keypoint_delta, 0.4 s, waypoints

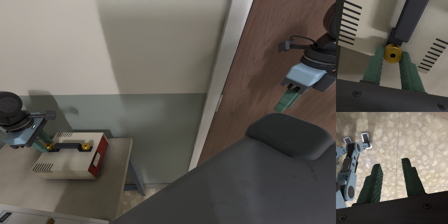R 327 255 285, 1 100 0, 86 0 51, 30. L -455 446 273, 0 100 0, 14 0 -99, 25. Base. Camera 565, 0 70 71, 100 0 0

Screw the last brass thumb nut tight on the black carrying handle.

R500500501 L501500505480500530521500470 B500500500
